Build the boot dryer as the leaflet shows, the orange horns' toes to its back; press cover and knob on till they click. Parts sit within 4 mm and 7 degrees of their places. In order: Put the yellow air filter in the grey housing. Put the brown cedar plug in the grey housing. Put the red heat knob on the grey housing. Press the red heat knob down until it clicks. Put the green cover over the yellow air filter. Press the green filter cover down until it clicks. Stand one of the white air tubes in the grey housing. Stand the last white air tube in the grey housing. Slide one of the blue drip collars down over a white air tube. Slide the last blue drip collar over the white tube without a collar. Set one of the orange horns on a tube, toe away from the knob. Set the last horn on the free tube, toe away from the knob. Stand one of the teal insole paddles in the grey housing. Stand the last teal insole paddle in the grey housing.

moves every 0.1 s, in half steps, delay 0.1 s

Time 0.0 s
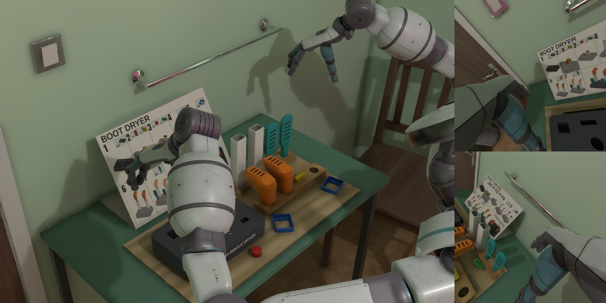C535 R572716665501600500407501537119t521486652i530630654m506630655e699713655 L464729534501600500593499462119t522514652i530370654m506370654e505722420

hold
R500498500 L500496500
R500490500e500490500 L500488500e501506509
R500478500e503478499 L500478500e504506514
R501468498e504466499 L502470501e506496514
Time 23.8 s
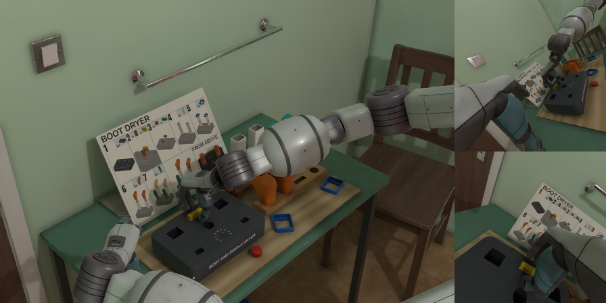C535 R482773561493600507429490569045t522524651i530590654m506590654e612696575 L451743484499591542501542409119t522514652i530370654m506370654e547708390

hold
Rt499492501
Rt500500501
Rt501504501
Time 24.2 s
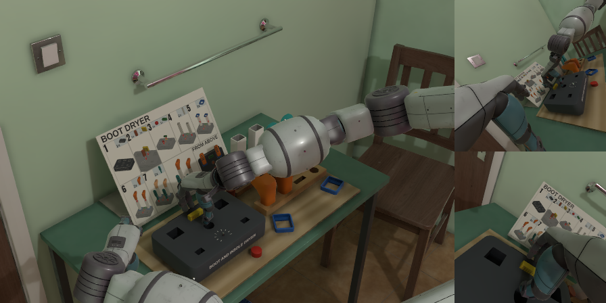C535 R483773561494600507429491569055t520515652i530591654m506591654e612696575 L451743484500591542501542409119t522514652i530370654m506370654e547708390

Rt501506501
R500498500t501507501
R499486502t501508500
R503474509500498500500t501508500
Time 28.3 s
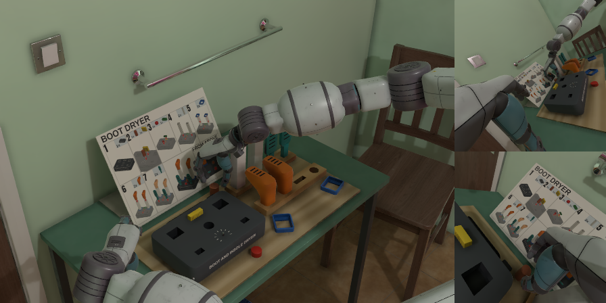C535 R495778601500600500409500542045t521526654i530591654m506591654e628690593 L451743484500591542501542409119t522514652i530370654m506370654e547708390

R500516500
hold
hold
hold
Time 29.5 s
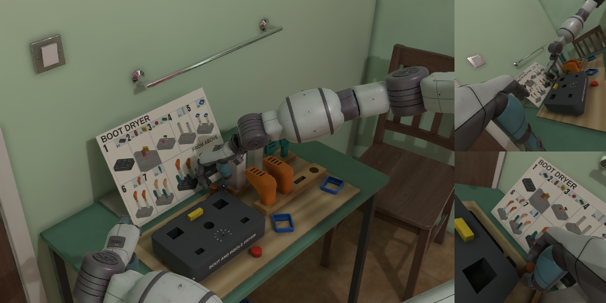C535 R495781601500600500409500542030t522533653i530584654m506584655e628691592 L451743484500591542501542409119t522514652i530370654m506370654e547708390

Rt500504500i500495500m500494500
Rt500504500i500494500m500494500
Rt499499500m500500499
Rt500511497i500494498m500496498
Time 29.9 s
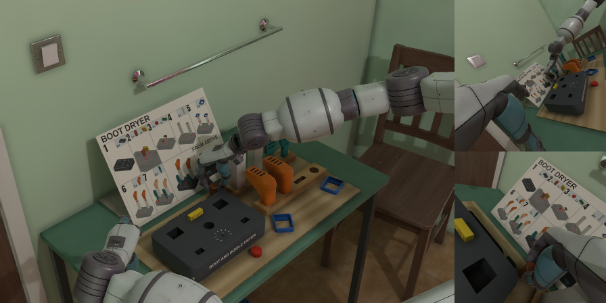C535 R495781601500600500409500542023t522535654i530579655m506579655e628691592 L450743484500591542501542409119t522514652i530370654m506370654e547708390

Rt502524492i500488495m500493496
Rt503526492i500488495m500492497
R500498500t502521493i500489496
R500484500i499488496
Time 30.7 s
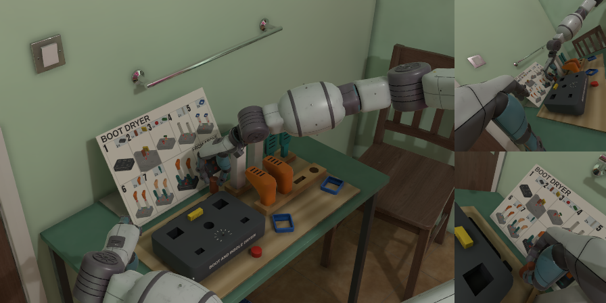C535 R495773601500600500409500542019t522538653i530578654m505579654e629688594 L450743484500591542501542409119t522514652i530370654m506370654e547708390

R496418454500512500500t502522493i500487496m501491497e500464513
R494436427500522500500e488480498
R494462401498528499500t503525491i499485495m501490496e472500483
R494486389499532497500t503528490i499483494m501489496e460512468
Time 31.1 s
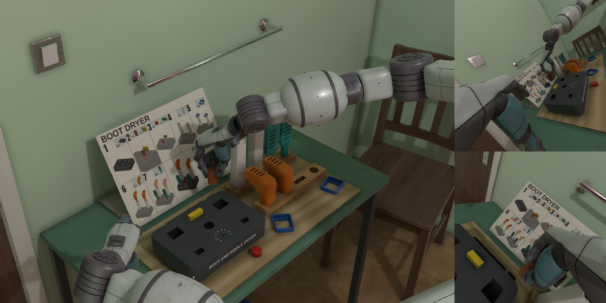C535 R494758589499600500415499553019t522538653i530578654m505579654e629682597 L451743484500591542501542409119t522514652i530370654m506370654e547707390

R490494388501534498500t503529489m501488496e450516459
R491498386500534500500i499482494e445518451
R492502388501532498500e443520444
R494508401501528498500e447520443
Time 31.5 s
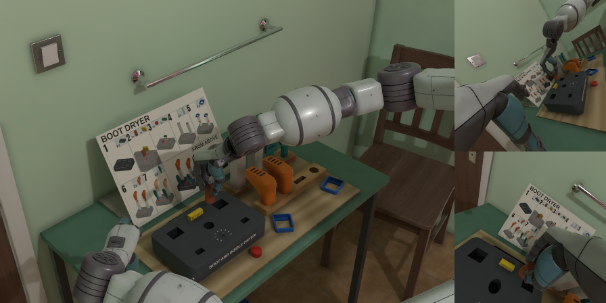C535 R492757562499600500433500574019t522539653i530578654m505579655e617687586 L450743484500591542501542409119t522514652i530370654m506370654e547708390

R494518420501522498500e456520448
R496530453501514498500
R499530483t503526491i499484495
R500518500t503527490i499483494
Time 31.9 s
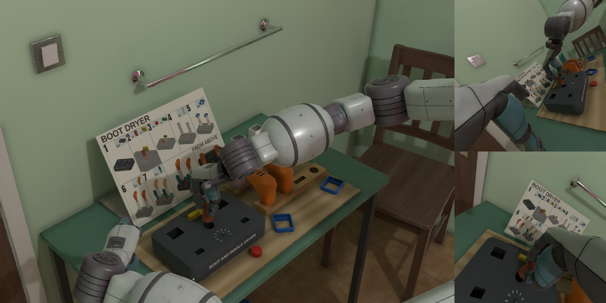C535 R492761551500600500442500581019t522539653i530578654m505579655e611690579 L450743484500591542501542409119t522514652i530370654m506370654e547708390

R501506503t502521493i500487496m501490496
Rt502520494i500488496m501491497
R501502498
hold
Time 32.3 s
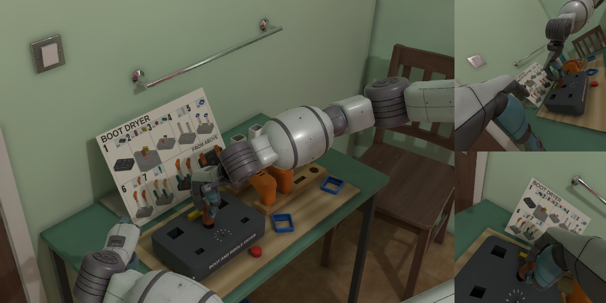C535 R492762551500600500441500581019t522539653i530578654m505579655e611691578 L451743484500591542501542409119t522514652i530370654m506370654e547708390

hold
hold
R501502496503500499500
R502506492507500498500
R501512492505500497500
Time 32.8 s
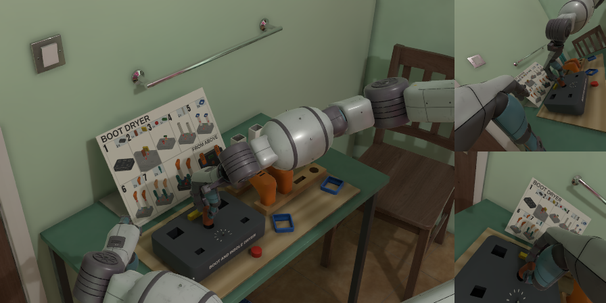C535 R492763551500600501441499581019t522538653i530578654m505579655e611691577 L451743484500591542501542409119t522514652i530370654m506370654e547708390

R499516496
R498516499
R500514500
hold
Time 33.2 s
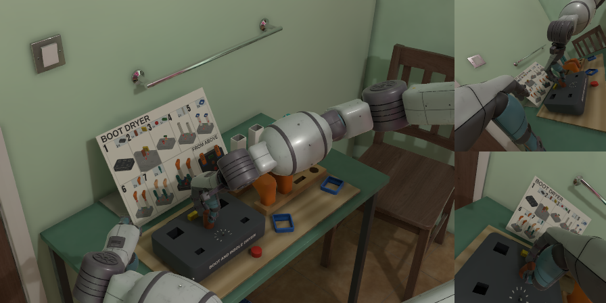C535 R492766550502600503441498581019t522538653i530578654m505579655e610692575 L450743484500591542501542409119t522514652i530370654m506370654e547708390

R500502500
hold
hold
R500508500
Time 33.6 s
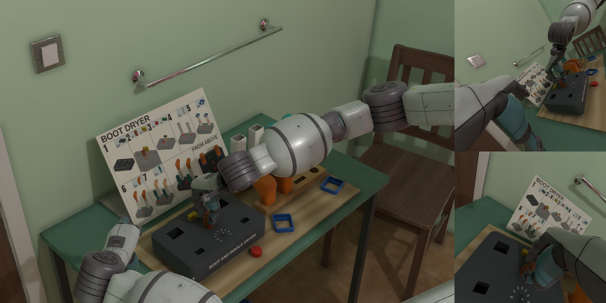C535 R492767550502600503441498581019t522538653i530578654m505579655e610693575 L450743484500591542501542409119t522514652i530370654m506370654e547708390

R500516500
R500522500
R500520500
R500520500e497502495
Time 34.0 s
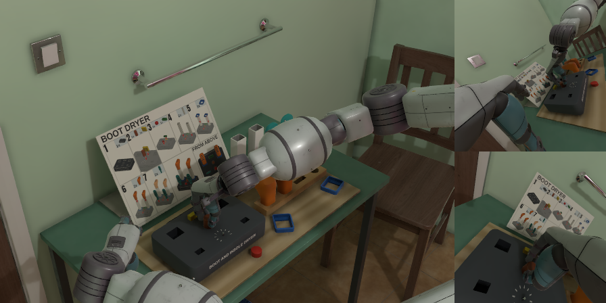C535 R492770550502600503441498581019t522538653i530578654m505579655e610694574 L451743484500591542501542409119t522514652i530370654m506370654e547708390

R500516500
hold
R501502498
Rm501490496
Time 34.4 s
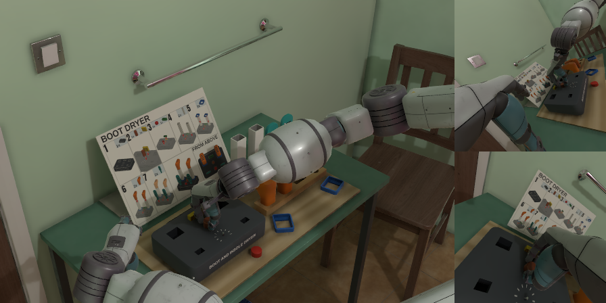C535 R492773550502600503441498581019t522538653i530578654m505579655e610695574 L451743484500591542501542409119t522514652i530370654m506370654e547708390

Rt502522493i499487496
Rt503525491i499485495m501489495
Rt503528490i499483494m501488495
Rt503529489
hold
Rt502522493i499487496m501491497
Rt501507498i500495499m500497499
R500500500t500499500i500501500m500500499
Rm500501500
Rt500499500i500501500
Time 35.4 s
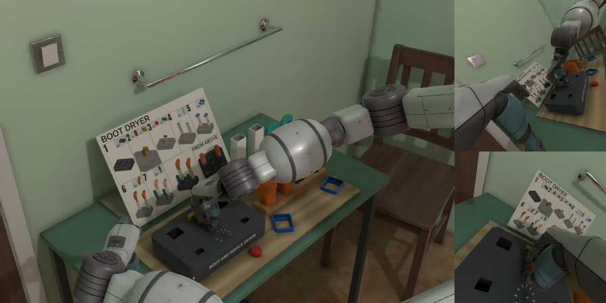C535 R492773550502600503441498581021t522537653i530578654m505580655e610695574 L451743484500591542501542409119t522514652i530370654m506370654e547708390

Ri500501500m500501500
Rt500498500i500503500m500503500
Rt500497500i500504500m500503500
Rt500497500i500503500
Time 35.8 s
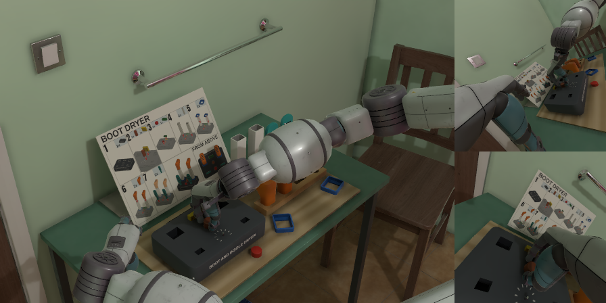C535 R492773550502600503441498581026t522535653i530581654m505583655e610695574 L451743484500591542501542409119t522514652i530370654m506370654e547708390

Ri500501500
hold
Rt500499500i499500500
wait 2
R500498500
R500486500
R497474501
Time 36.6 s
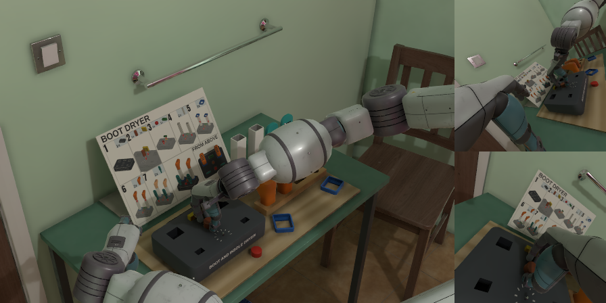C535 R492772550502600503441498581031t521532653i530583654m505584655e610695574 L450743484500591542501542409119t522514652i530370654m506370654e547708390

R492468510502500501500
R485472520
R474484534501500503500
R465498543501500504500
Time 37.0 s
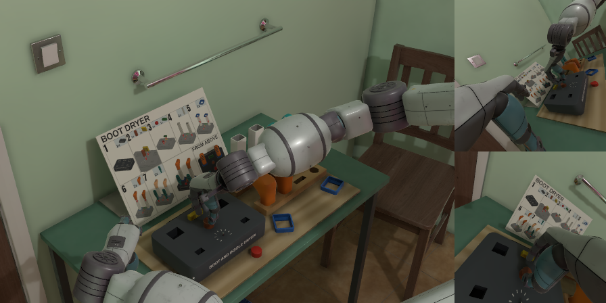C535 R490767552501600504441497581031t521532653i530583654m505584655e609692575 L451743484500591542501542409119t522514652i530370654m506370654e547708390

R461506548503500505500e486490491
R462506546503500505500
R469508538
R478516529501500503500
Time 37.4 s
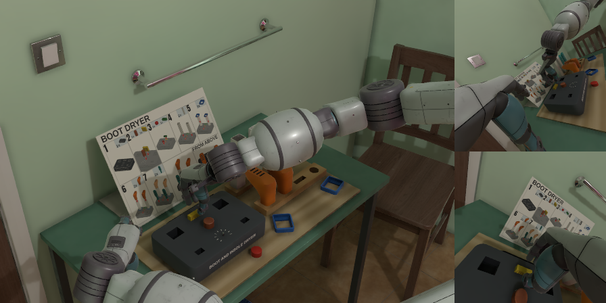C535 R482767562498600505442495581031t521532653i530583654m505584655e606690573 L450743484500591542501542409119t522514652i530370654m506370654e547708390

R488522517
R496526505501500503500
R500530500
R502536501
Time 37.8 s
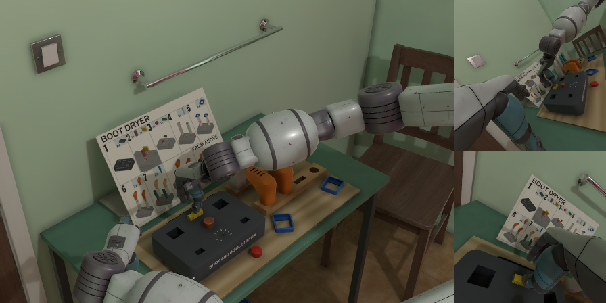C535 R479770566497600505442494581032t521531653i530583654m505584655e605691570 L451742484499591542501542409119t522514652i530370654m506370654e547708390

R501536503
Rt502499501
R499526504t502498502
R500514506
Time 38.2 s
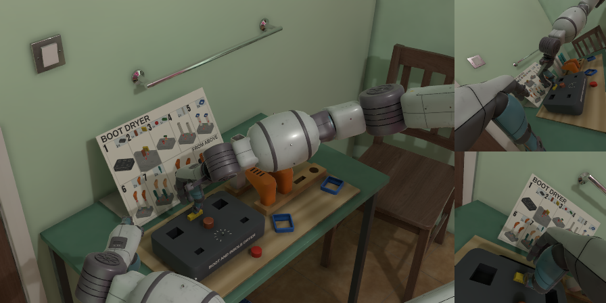C535 R479770565497600504441495581029t520534652i530583654m505584655e605692570 L452743483500591542501542409119t522514652i530370654m506370654e547708390

R500496506t503496502e501492511
R499480504t502496502
R498470499
R498466499t499500500
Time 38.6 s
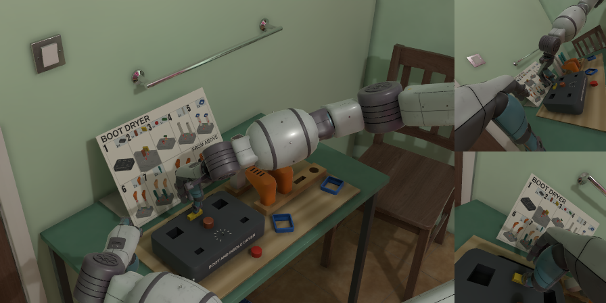C535 R479769566498600505442495581031t523532654i530583654m505584655e605691572 L450744484500591542501542409119t522514652i530370654m506370654e547708390

R503482499t499501499
hold
hold
hold
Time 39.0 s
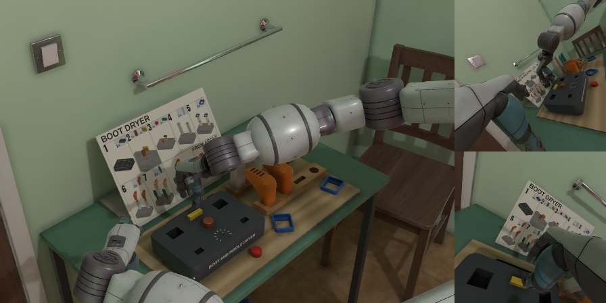C535 R479764566497600506442493581031t522532654i530583654m505584655e605689573 L451742484499591542501542409119t522514652i530370654m506370654e547708390

hold
hold
hold
hold
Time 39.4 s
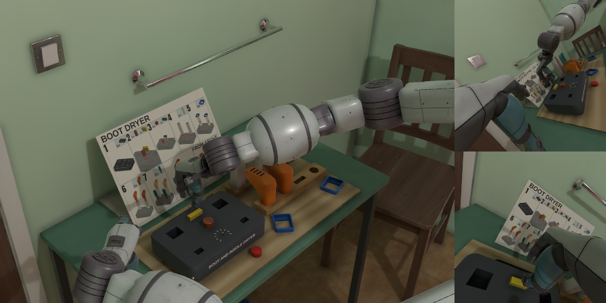C535 R479764566497600506442493581031t522532653i530583654m505584655e605689573 L450742484499591542501542409119t522514652i530370654m506370654e547708390

R500504500
R500506500
hold
hold
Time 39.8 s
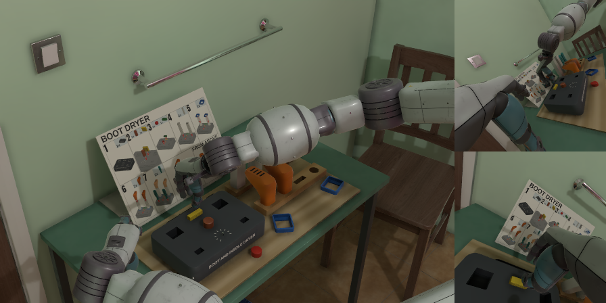C535 R479765566497600506442493581031t522532653i530583654m505584655e605689573 L450743484500591542501542409119t522514652i530370654m506370654e547708390

hold
R505488497500498500500t500497500i500504501m501503500
R508478494500494500500t500494500i500506501m501506500
R519482487500486500500i500506500
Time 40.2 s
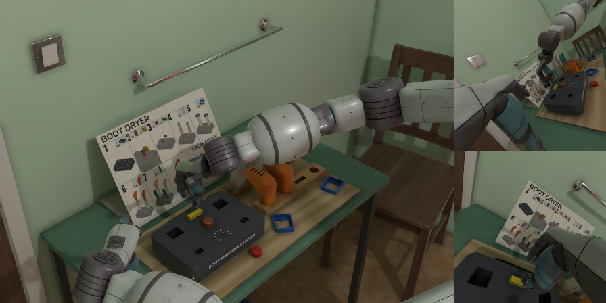C535 R480763566497600506441493580035t522530653i530585655m506586655e606689573 L450743484500591542501542409119t522514652i530370654m506370654e547708390

R533498477500476500500t500497500e536496539
R545508472500468500500e545498548
R548506469498464499500
R548508469499464497500
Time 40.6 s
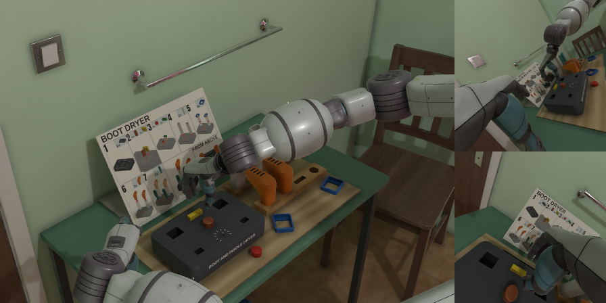C535 R487762561495600506426493567043t522526653i530590655m506590655e613688581 L450743484500591542501542409119t522514652i530370654m506370654e547708390

R545508471499464497500
R543508470499462497500
R543508472498462499500e543490537
R542508474498462499500
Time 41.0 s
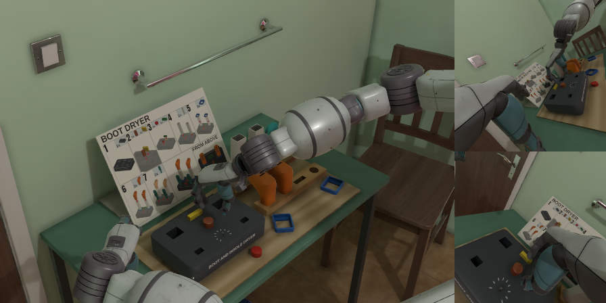C535 R497764554495600505411493544043t522526653i530590655m506590655e623688590 L450743484500591542501542409119t522514652i530370654m506370654e547708390

R542508476499462497500 L500500500
R542508476499462497500
R539508477496464499500
R536508480496464499500
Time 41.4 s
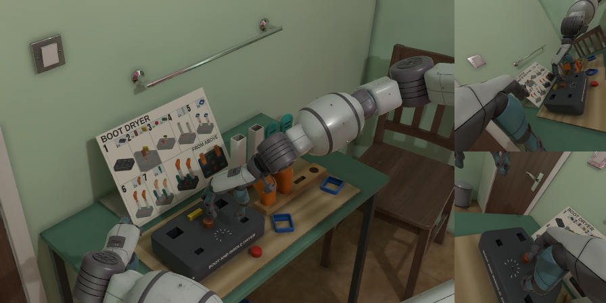C535 R507765548494600503401494515043t522526653i530590655m506590655e633685598 L450743484500591542501542409119t522514652i530370654m506370654e547708390

R533508481499462497500e522476522
R533508483499462497500e517472520
R531506483498462499500e515474519
R531508483498462499500e512474516
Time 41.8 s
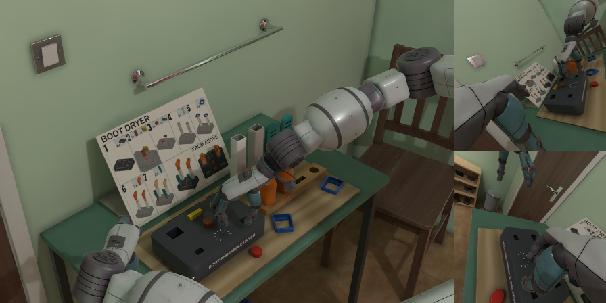C535 R513766544495600501401495490043t522526653i530590655m506590655e637681602 L450743484500591542501542409119t522514652i530370654m506370654e547708390

R530508486499462497500
R526504490499462497500
R525506489499464497500
R524508491499464497500
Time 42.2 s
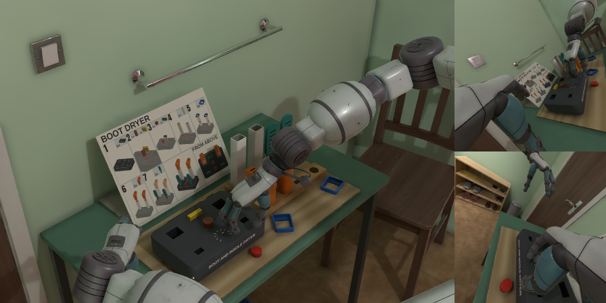C535 R520768541495600499407495462043t522526653i530590655m506590655e638675605 L450743484500591542501542409119t522514652i530370654m506370654e547708390

R521508492498462499500
R521508494498462499500
R518514495499464497500
R513534498501472498500
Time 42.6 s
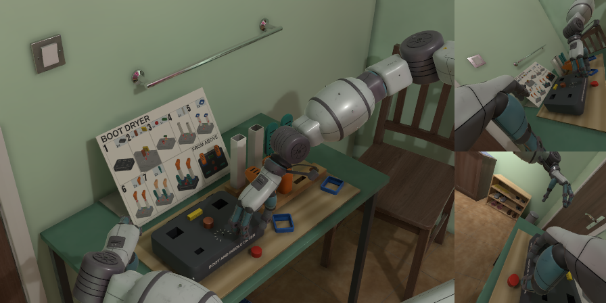C535 R525770539496600498423496436043t522526653i530590655m506590655e638672605 L450743484500591542501542409119t522514652i530370654m506370654e547708390

R509554499501480498500
R504552499499488497500e494532487
R500536500e493518489
R500518500
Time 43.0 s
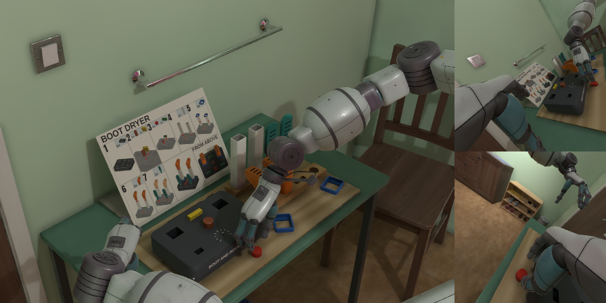C535 R527779539497600497430496428043t522526653i530590655m506590655e637678603 L450743484500591542501542409119t522514652i530370654m506370654e547708390

hold
hold
hold
hold
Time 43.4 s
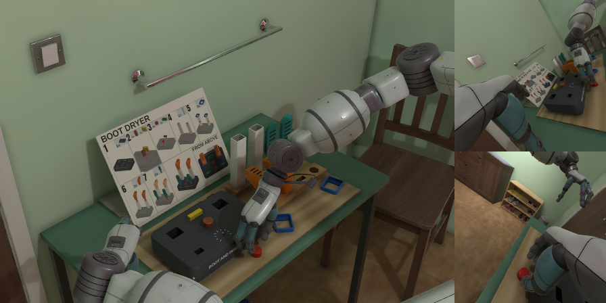C535 R527781539498600497430496429043t522526653i530590655m506590655e637679602 L451743484500591542501542409119t522514652i530370654m506370654e547708390

hold
hold
R500498500
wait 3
R502508501
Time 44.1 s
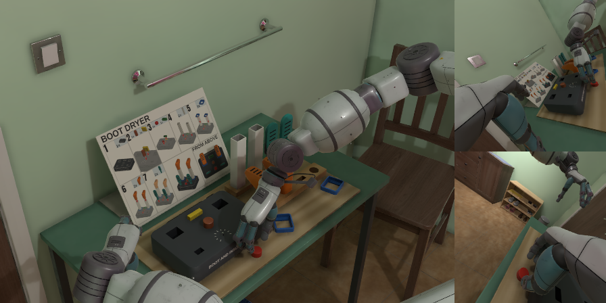C535 R527780539498600497430496429043t522526653i530590655m506590655e637679602 L450743484500591542501542409119t522514652i530370654m506370654e547708390

R504518501
R504530501
R502534501
R500532500
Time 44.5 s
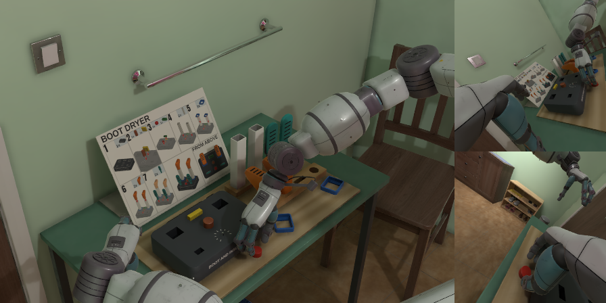C535 R527784539498600497430496429043t522526653i530590655m506590655e637681602 L450743484500591542501542409119t522514652i530370654m506370654e547708390

R498522499
R500512500
hold
hold
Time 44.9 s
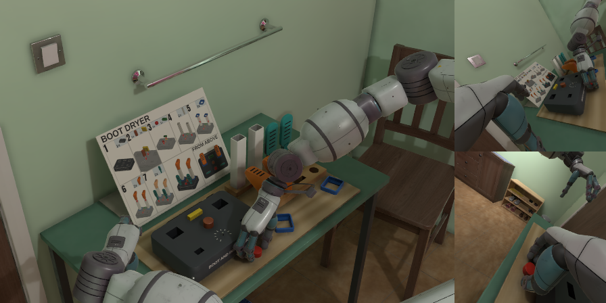C535 R527789539498600497430496429043t522526653i530590655m506590655e636685600 L450743484500591542501542409119t522514652i530370654m506370654e547708390

hold
R500502500t500505500i500496500m500496500
Rt500506500i500495500m500494500
Rt500506500i500495500m500494500
Rt500506500i500495500m500494500
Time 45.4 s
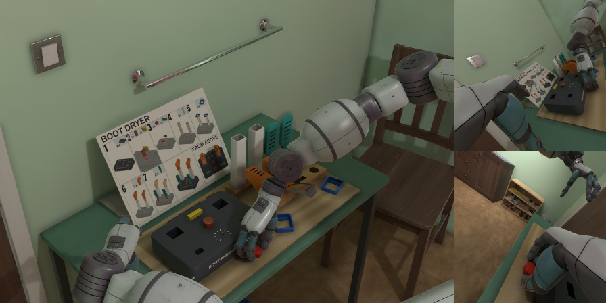C535 R527789539498600497430496429038t522528654i530587655m506587655e637684600 L451743484500591542501542409119t522514652i530370654m506370654e547708390

Rt500506500i500495500m500494500
R498502499499500502500t500507499i500495500m500494499
Rt500507499i500495500m500494499
Rt500502499i500495500m500499500
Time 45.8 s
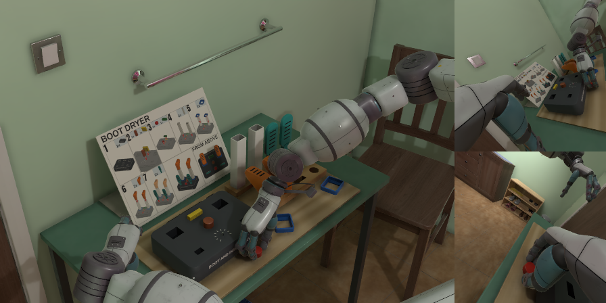C535 R527789539497600497430496429027t522532654i530580655m506579655e637684600 L451743484500591542501542409119t522514652i530370654m506370654e547708390

Rt500503499i500499500
Rt500508498i500498499m500498499
Rt500512497i500496498m500497498
Rt501513497i500494498m500496498
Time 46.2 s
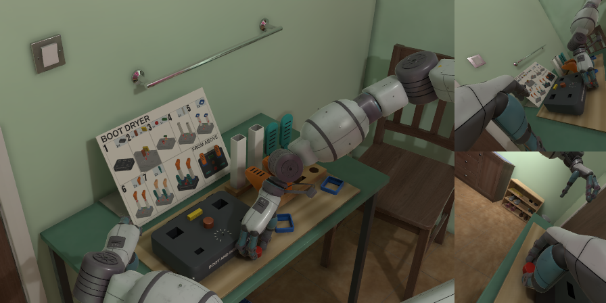C535 R527789539497600497430496429025t522533653i530579655m506578655e637685600 L450743484500591542501542409119t522514652i530370654m506370654e547708390

R500492500
R501478498
R499458496t500508499i500496499m500497499e498470512
R499436485e496458513
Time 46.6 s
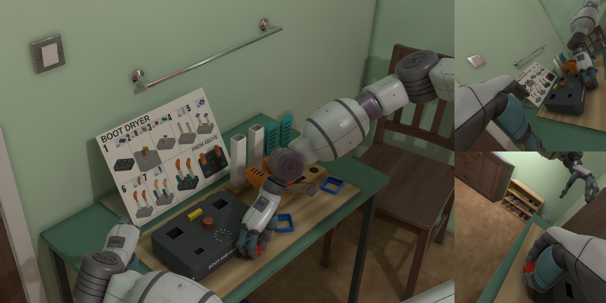C535 R527787539497600497430496429024t522534653i530579654m506578654e637684601 L450743484500591542501542409119t522514652i530370654m506370654e547708390

R487426477e487458506
R465424472t501508498e470464495
R442436483e457478484
R419450510499498497500e450492473
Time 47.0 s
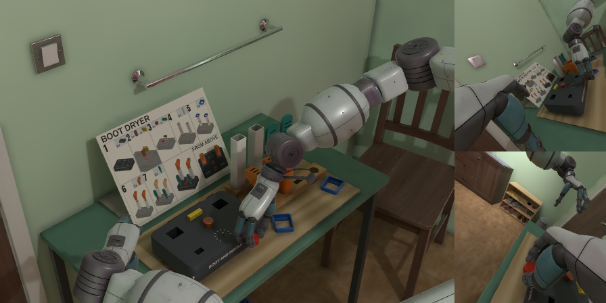C535 R522770534497600497430496429024t522534653i530579654m506578654e632674601 L451742484499591542501542409119t522514652i530370654m506370654e547708390

R415466529e451502469
R424482532e457508469
R452506524t501510498i500495499e471514474
R479520512t501511498i500494499m500496499
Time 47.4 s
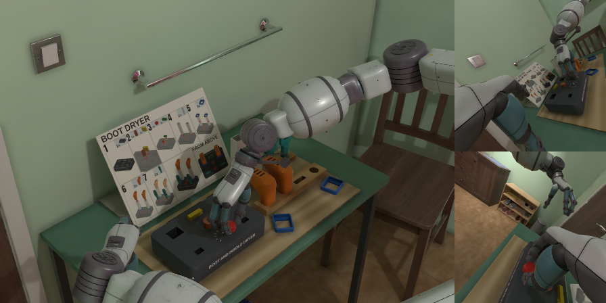C535 R507764539498600496431496428024t522534653i530579654m506578654e624675596 L450743484500591542501542409119t522514652i530370654m506370654e547708390

R494520504
Rt500509498
Rt500507499i499495499m500497499
Rt500507498
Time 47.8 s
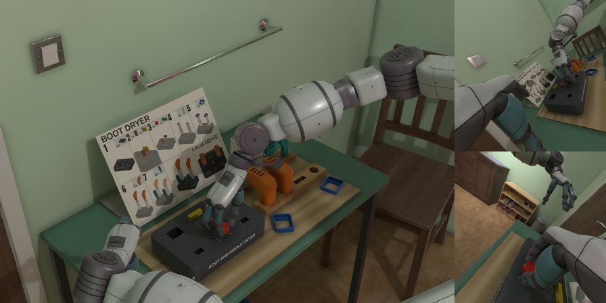C535 R504768540498600496431496428023t522535653i530579655m506578655e622678593 L451743484500591542501542409119t522514652i530370654m506370654e547708390

hold
Ri500496498
hold
R500500500
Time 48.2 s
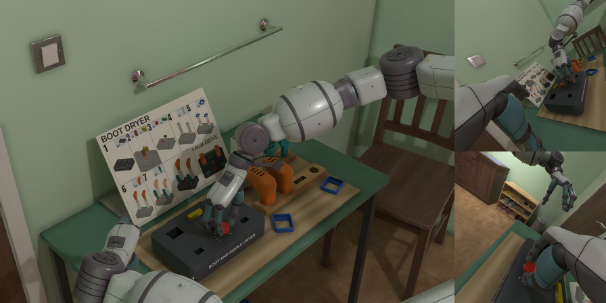C535 R504768541498600496431496428024t522534653i529579655m506578655e622677594 L450743484500591542501542409119t522514652i530370654m506370654e547708390

hold
R500502500501500498500
R496504499499500496500
R496506501497500495500
